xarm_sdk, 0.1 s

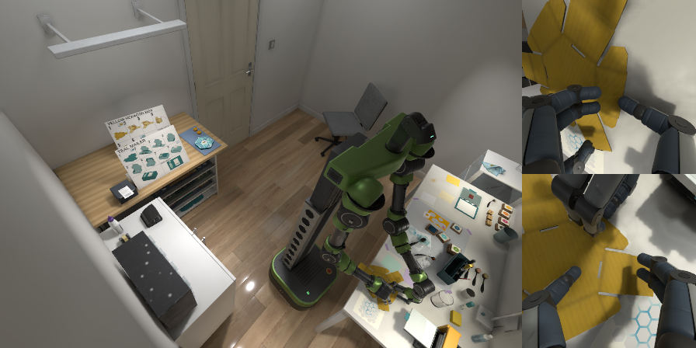R 457 16 788, 46 30 -84, 75 -63 19, 80, tips 0 -49 145, 12 48 147, -12 48 147. L 504 85 770, -45 -5 -89, 88 11 -45, 21, tips 0 20 130, 12 -18 130, -12 -18 131. Base. Camera 182 -910 2278, -44 48 -76, 65 75 10
right.set_servo_cartesian([456.5, 16.5, 788.0, 167.1, -30.8, 56.8])
right.set_gripper_position(536)
right.move_thumb(0.0, -49.2, 145.3)
right.move_index(11.5, 47.5, 146.9)
right.move_middle(-11.5, 47.5, 146.9)
left.set_servo_cartesian([504.0, 85.0, 769.9, -153.1, -0.1, 97.0])
left.set_gripper_position(141)
left.move_thumb(0.0, 20.2, 130.1)
left.move_index(11.5, -17.8, 130.1)
left.move_middle(-11.5, -17.9, 131.0)
base.move(0.0, 0.0, 0.0)

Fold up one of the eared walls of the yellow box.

right.set_servo_cartesian([456.2, 16.1, 783.0, 166.0, -30.4, 57.2])
right.set_gripper_position(546)
right.move_thumb(0.0, -50.7, 145.6)
right.move_index(11.5, 48.5, 146.8)
right.move_middle(-11.5, 48.5, 146.8)
left.set_servo_cartesian([500.4, 84.7, 770.7, -152.7, -0.2, 97.0])
left.set_gripper_position(142)
left.move_thumb(0.0, 20.4, 130.8)
left.move_index(11.5, -17.9, 130.0)
left.move_middle(-11.5, -17.8, 131.1)
base.move(0.2, 0.1, 0.0)
